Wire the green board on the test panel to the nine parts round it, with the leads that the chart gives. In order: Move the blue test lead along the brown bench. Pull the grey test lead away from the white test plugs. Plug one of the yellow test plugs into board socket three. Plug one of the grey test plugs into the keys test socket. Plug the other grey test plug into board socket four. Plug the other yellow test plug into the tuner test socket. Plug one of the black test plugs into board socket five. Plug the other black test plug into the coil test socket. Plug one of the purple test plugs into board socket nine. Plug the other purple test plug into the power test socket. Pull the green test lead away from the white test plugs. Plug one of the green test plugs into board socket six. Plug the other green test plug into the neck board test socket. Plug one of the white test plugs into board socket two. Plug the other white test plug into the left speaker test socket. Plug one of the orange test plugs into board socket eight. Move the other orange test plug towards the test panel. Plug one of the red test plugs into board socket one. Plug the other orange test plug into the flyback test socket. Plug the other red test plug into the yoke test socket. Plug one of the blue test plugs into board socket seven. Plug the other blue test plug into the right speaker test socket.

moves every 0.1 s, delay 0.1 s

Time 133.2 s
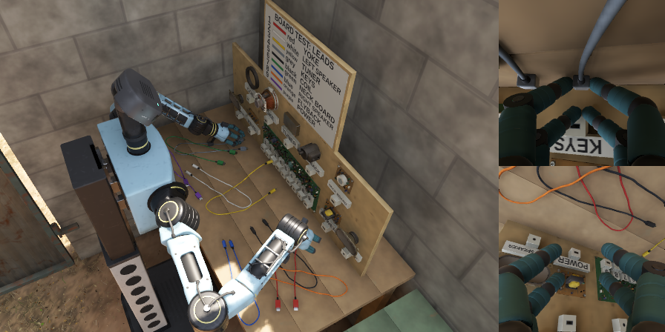C549 R538782418525588540415500553040t518472631i519528631m481528631r481472631e472739341 L485824578579556525470500595015t518515631i519484631m481492631r481508631e377753573

Lt500479489i500533481m500529480r500471480
Lt500472484i500541471m500536470r500463470
L499499500t500478489i500534479m500529479r500470479
Lt500485493i500526486m500521487r500478486
Lt500489495i500520490m500516491r500484490
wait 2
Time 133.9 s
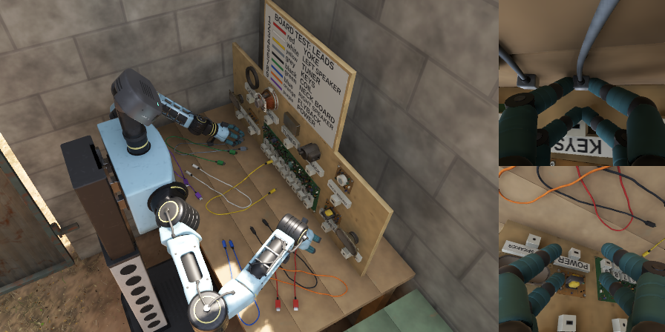C549 R538782418525588540415500553040t518472631i519528631m481528631r481472631e472739341 L485824578579556525470500595011t518513630i519486631m481495630r481505630e377753573

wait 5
L499498500
L499494500
L498487499
L496479497500499500500
L492471492500497500500
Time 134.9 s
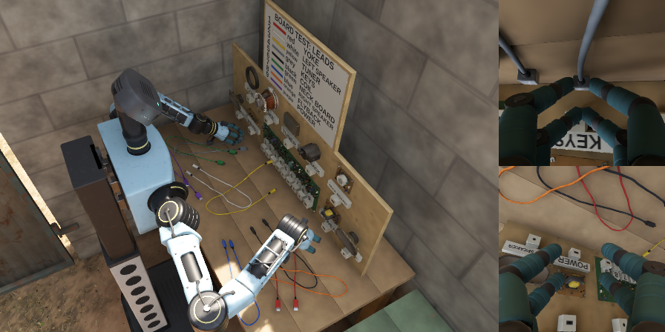C549 R538782418525588540415500553040t518472631i519528631m481528631r481472631e472739341 L485822578579556525470500595011t518513630i519486631m481495630r481506630e377752573

L484466485500493500500
L479467480500490500500t500487495i500522489m500518490r500481490
L478472477500489500500t500484493i500526486m500522486r500477486
L485483481500489500500t500481491i500530483m500525483r500474483
L497497489500491500500t500479489i500533479m500529479r500470479
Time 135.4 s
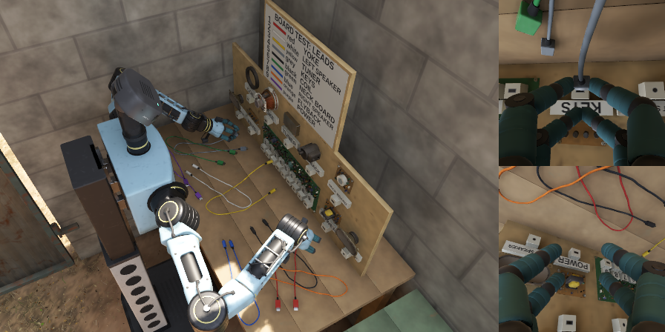C549 R538782418525588540415500553040t518472631i519528631m481528631r481472631e472739341 L479810572576556533460500592011t518513630i519486631m481495629r481505630e372745574

L509508498500493500500t500476487i500537476m500531476r500468476
L518515505t500478488i500535477m500530478r500469477
L519516508t500483492i500528484m500523485r500476484
L516513507t500485494i500526486m500521487r500478487
L510508505500499500500t500482492i500530483m500525484r500474483
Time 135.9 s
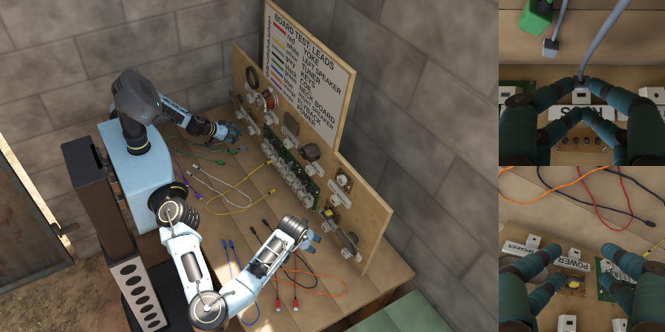C549 R538782418525588540415500553040t518472631i519528631m481528631r481472631e472739341 L483814572573556538454500589011t518513630i519486631m481495629r481505630e376750574

L505504502t500479490i500533479m500528480r500471480
Lt500484493i500526486m500522487r500477486
Lt500489495i500520490m500516491r500483491
hold
hold
L502495501500501499500
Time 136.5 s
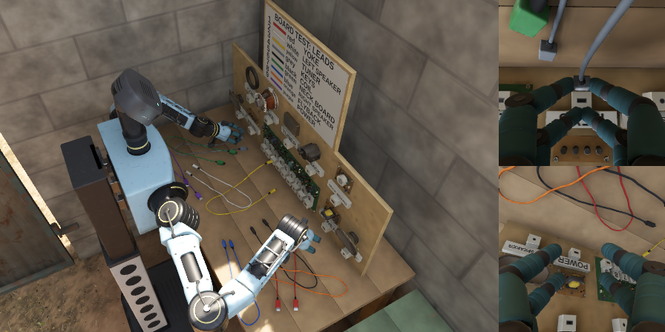C549 R538782418525588540415500553040t518472631i519528631m481528631r481472631e472739341 L485816573573557539453500588011t518513630i519486631m481495630r481506630e379753574

L505491503499502499500
L507488505499503499500
L507488506499503500500
L507490505499503500500
L506493504
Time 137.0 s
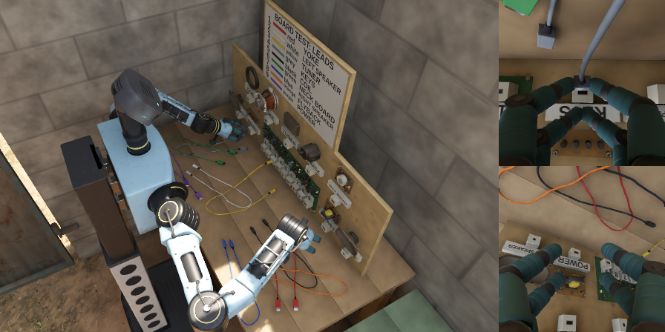C549 R538782418525588540415500553040t518472631i519528631m481528631r481472631e472739341 L488812575574556536455501590011t518514630i519486631m481495630r481506630e379752574

L506496504
L506498504
L507499504
L508499504
L509499505
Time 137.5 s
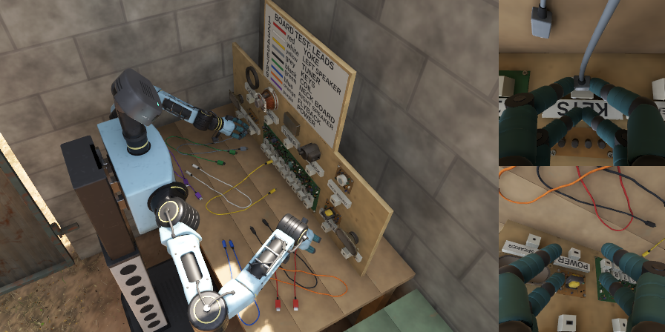C549 R538782418525588540415500553040t518472631i519528631m481528631r481472631e472739341 L490811576574557535457501590011t518514630i519486631m481495630r481506630e380752574

L509499505
L510499506t500486495i500522489m500518490r500481489
L511500506t500484493i500526486m500522486r500477486
L510501506t500481491i500529483m500525483r500474482
L508500505t500478490i500532480m500529480r500470479
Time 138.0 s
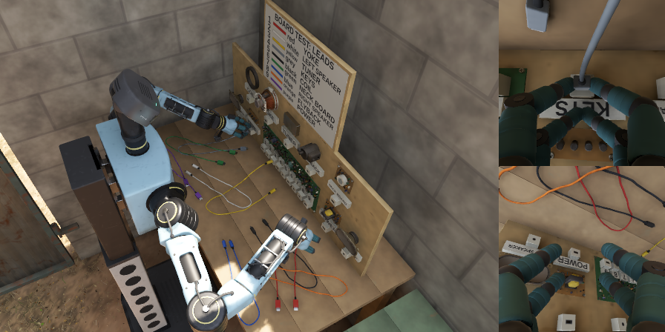C549 R538781418525588540415500553040t518472631i519528631m481528631r481472631e472739341 L492811577574557535457501590011t519513630i519487630m481495629r481506630e382753574

L503500502t500476488i500535477m500531476r500468476
L498499500t499474486i500538473m500534472r500465472
L496500498
L495500497
L495499497
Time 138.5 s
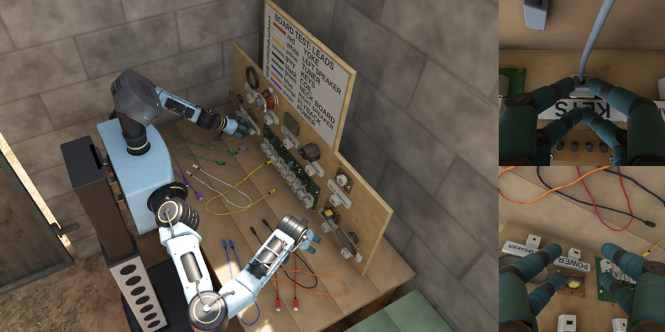C549 R538782418525588540415500553040t518472631i519528631m481528631r481472631e472739341 L493811578574557535457501590010t518513630i519487630m481496629r481505630e382753574

R498499499 Lt500476488i500536476m500531476r500468475
Lt500480491i500531482m500526482r500473481
Lt501478489i500534478m500530478r500470478
Lt500475487i500537475m500533475r500467474
Lt500474486i500539473m500534473r500465472
L498499499500500500500
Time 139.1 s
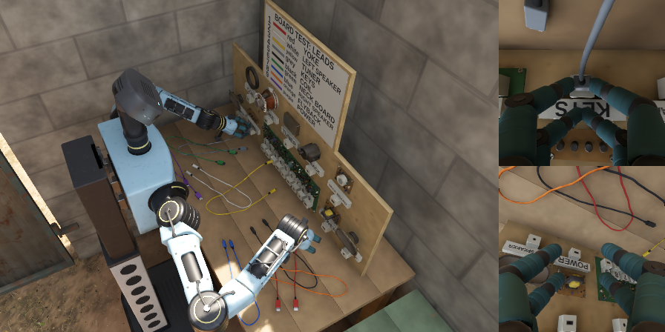C549 R538782418525588540415500553040t518472631i519528631m481528631r481472631e471739341 L493811578575556535456501590010t518513630i519487630m481496629r481505630e382753574

Li500539472
hold
L498499499
Lt500478489i500534478m500530478r500469478
L497499499t500490496i500516493m500514492r500486492
L496499498t500501500i500499500m500499500r500501500
Lt500503500i500497500m500496500r500504500
L496499498t500505500i500496500m500494500r500506500
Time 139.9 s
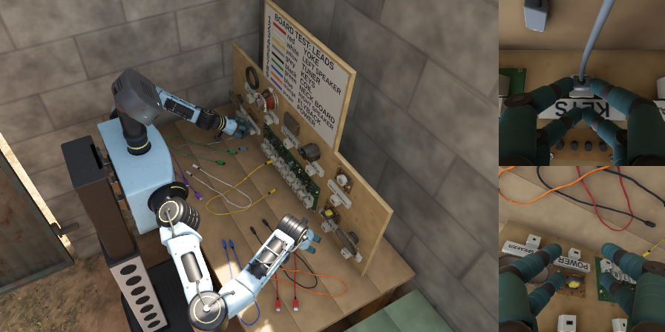C549 R538782418525588540415500553040t518472631i519528631m481528631r481472631e471739341 L493811578575556535456501590012t518514630i519485631m481495630r481506630e382753574

Lt500515501i500486500m500480501r500520501
Lt500516500i500484500m500478501r500521501
L499500500t500510501i500489500m500482501r500518501
hold
Lr500504500
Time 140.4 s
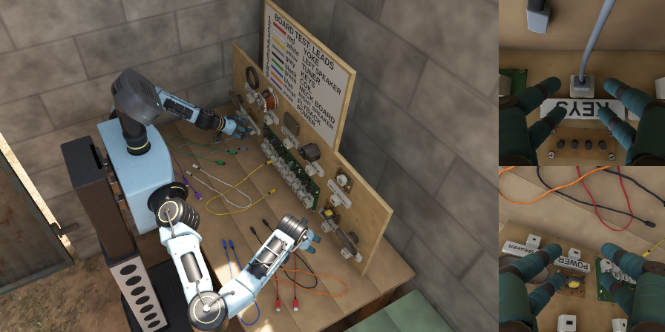C549 R538782418525588540415500553040t518472631i519528631m481528631r481472631e471739341 L492811577575557535456501590044t518530631i519470631m481472631r481528631e381752574

Lr500501500
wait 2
L497498498
L493496496
L486493493
L479489490
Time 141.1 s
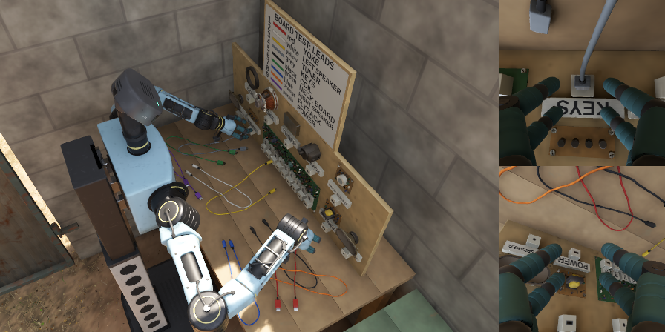C549 R538782418525588540415500553040t518472631i519528631m481528631r481472631e471739341 L491810576575556535456501590044t518530631i519470631m481470631r481530631e381752574

L475487486499502502500
L474486485498503505500
L478489486496505509500
L484492488495507513500
L490496490494509517500
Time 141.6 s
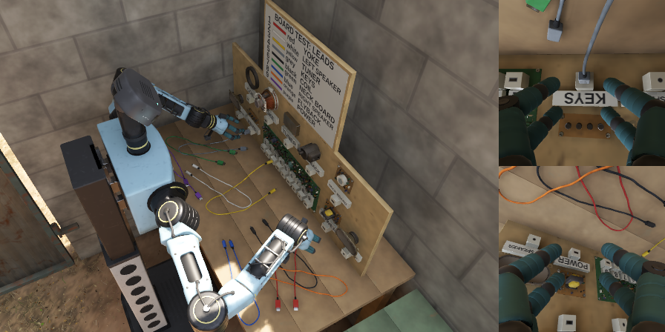C549 R538782418525588540415500553040t518472631i519528631m481528631r481472631e471739341 L482806572572561532459501591044t518530631i519470631m481470631r481530631e374746574

L494498491493511519500
L497500491493512520500
L498500491493512521500
L498501490493512522500
L498501490494512522500
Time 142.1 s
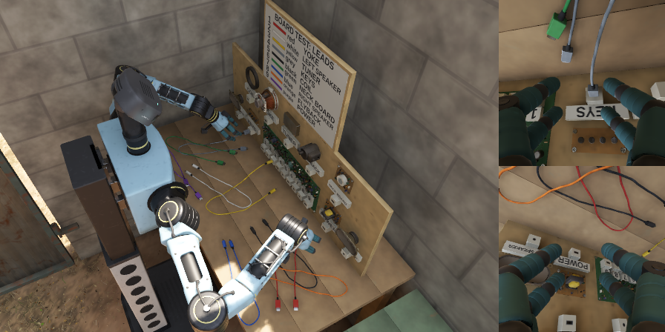C549 R538782418525588540415500553040t518472631i519528631m481528631r481472631e472739341 L480806568557580517472500596044t518530631i519470631m481470631r481530631e375743575

L498501490495512521500
L498501490496511518500
L498501492497508515500
L498500494498506511500
hold
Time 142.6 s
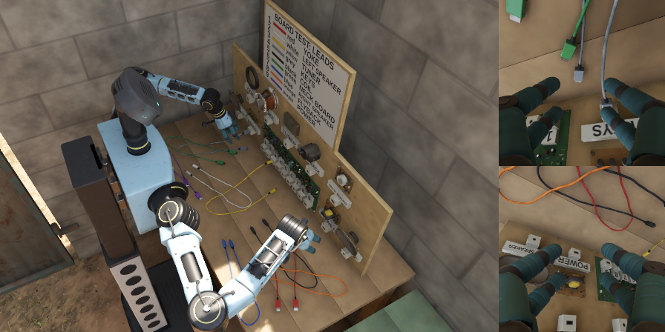C549 R538782418525588540415500553040t518472631i519528631m481528631r481472631e471739341 L479807564537593505486500599044t518530631i519470631m481470631r481530631e383746576

hold
hold
hold
L499499499500500498500t500496500i500504500m500503500r500496500
L499498499501499495500t500494500i500505500m500505500r500495500
L498496498501497491500i500505500r500495500
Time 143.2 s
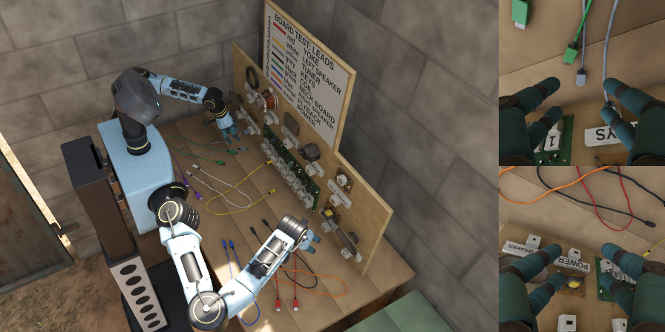C549 R538782418525588540415500553040t518472631i519528631m481528631r481472631e471739341 L479807564533594504488500599043t518529631i519470631m481470631r481529631e386746576

L497493497502496486500t500494500i500505500m500505500r500495500
L497492495503495481500i500505500m500505500r500495500
L497494495504494478500t500497499i500504499m500503499r500496499
L501501496505494476500t500491497i500514496m500513496r500486496
L506511498505494475500t501500500i500502500m500502500r500499500
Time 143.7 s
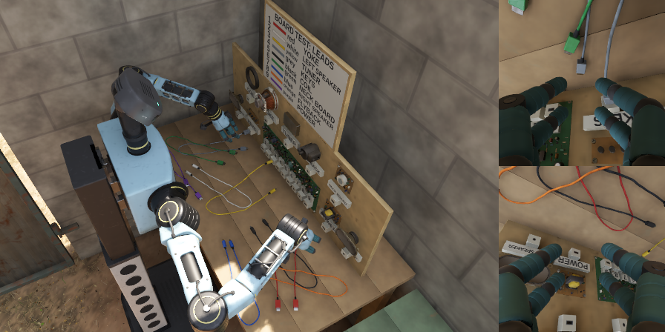C549 R538782418525588540415500553040t518472631i519528631m481528631r481472631e471739341 L478805563550586509483499598028t518521631i519477631m481477631r481522631e378744576

L512523501505494475500i500499501
L517534503505495475500t500504501
L518539503505495477500
L517540502505496480500
L512535501504497485500
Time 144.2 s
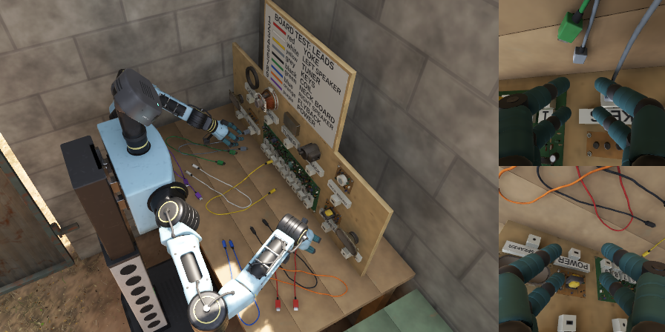C549 R538782418525588540415500553040t518472631i519528631m481528631r481472631e472739341 L483812564571567519475500597025t519521631i519480631m481480631r481520631e376749574

L509529501503498490500
L505520501
L503513501501499497500e506510497
hold
hold
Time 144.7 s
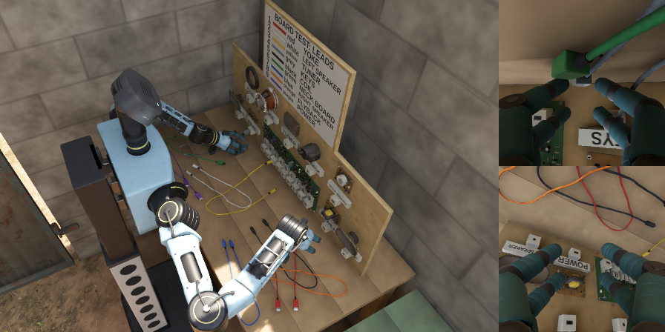C549 R538782418525588540415500553040t518472631i519528631m481528631r481472631e472739341 L488823564581554524472500596026t518521631i519479631m481480631r481521631e379759571

hold
hold
hold
Lt500496500i500505500m500504500r500495500
hold
L499500501t500496500
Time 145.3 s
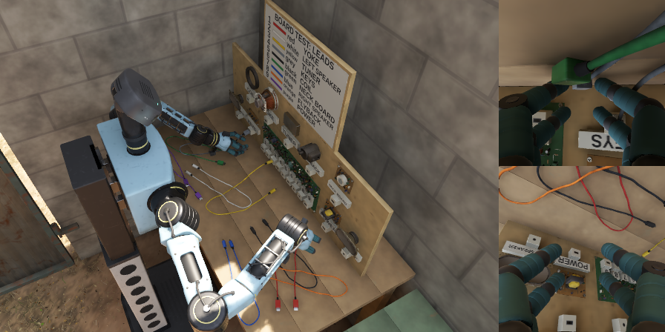C549 R538782418525588540415500553040t518472631i519528631m481528631r481472631e472739341 L488824564581553524471500596025t518520631i519479631m481480631r481520631e379759571

Lt500496500i500506500m500504500r500495500
Lt500496500m500504500r500495500
Lt500496500i500506499m500504500
Lt500501500i500501499m500504500r500495500
Lm500504500r500495500
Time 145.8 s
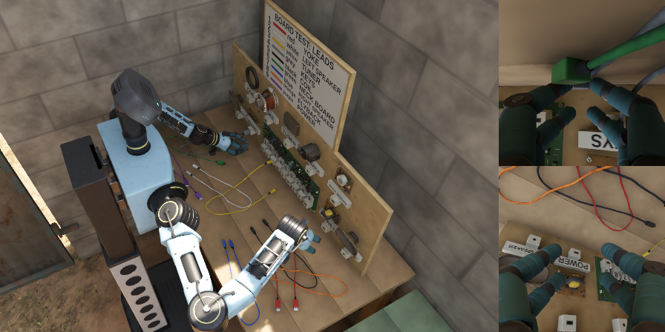C549 R538782418525588540415500553040t518472631i519528631m481528631r481472631e472739341 L488824564581553524471500596015t518515631i519483632m481486631r481513631e379759571

Lm500504500r500495500
Lm500504500r500495500
Li500501500m500504500r500495500
Lm500504500r500495500
Lm500504500r500495500
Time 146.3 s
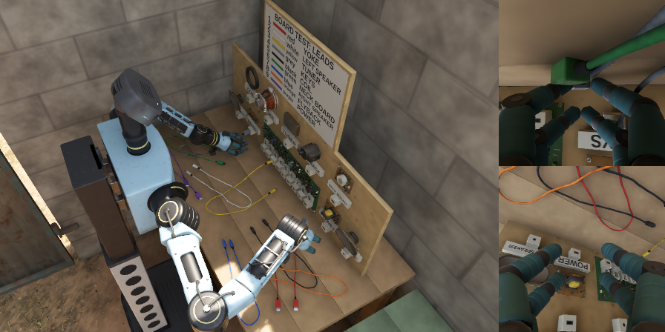C549 R538782418525588540415500553040t518472631i519528631m481528631r481472631e472739341 L488824565581553524471500596017t518516631i519483631m481491631r481506631e379759571

Lm500505500r500494500
Lm500506500
Lm500507499
Lt500499500i500502500m500505498r500494498
Lt500488496i500519493m500520489r500478488
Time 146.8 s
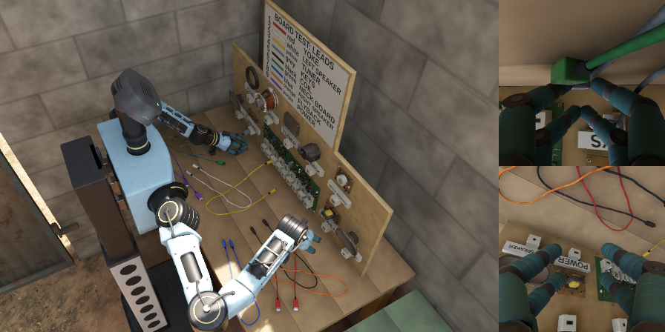C549 R538782418525588540415500553040t518472631i519528631m481528631r481472631e472739341 L488824565581553524471500596017t518516631i519483631m481493633r481505633e379759571

Lt500478489i500533481m500534476r500465474
Lt500472484i500541471m500542465r500457462
Li500540472r500458463
Lt500477488i500537476m500538470r500461468
Lt500479489i500536477m500537471r500462469
